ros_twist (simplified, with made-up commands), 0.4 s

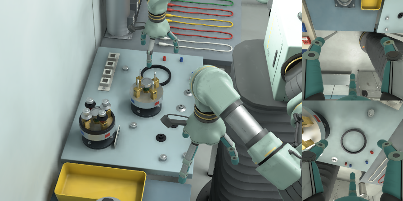R 461 -241 127, -1 0 -100, -30 -95 0, 132, tips 0 -74 147, 64 37 147, -64 37 147. L 328 411 329, 0 0 -100, 45 -89 0, 142, tips 0 82 147, 71 -41 147, -71 -41 147. Base. Camera 429 1178 1266, 2 -71 -70, -100 -5 2

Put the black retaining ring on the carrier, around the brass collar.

right_twist: {linear: {x: -0.001, y: -0.002, z: -0.136}, angular: {x: 0.00, y: 0.00, z: 0.00}}
right_gripper: {position: 0.133}
right_thumb: {thumb_x: 0.000, thumb_y: 0.000, thumb_z: 0.000}
right_index: {index_x: 0.000, index_y: 0.000, index_z: 0.000}
right_middle: {middle_x: 0.000, middle_y: 0.000, middle_z: 0.000}
left_twist: {linear: {x: 0.001, y: 0.001, z: -0.001}, angular: {x: 0.00, y: 0.00, z: 0.00}}
left_gripper: {position: 0.142}
left_thumb: {thumb_x: 0.000, thumb_y: 0.000, thumb_z: 0.000}
left_index: {index_x: 0.000, index_y: 0.000, index_z: 0.000}
left_middle: {middle_x: 0.000, middle_y: 0.000, middle_z: 0.000}
cmd_vel: {linear: {x: 0.000, y: 0.000}, angular: {z: 0.000}}
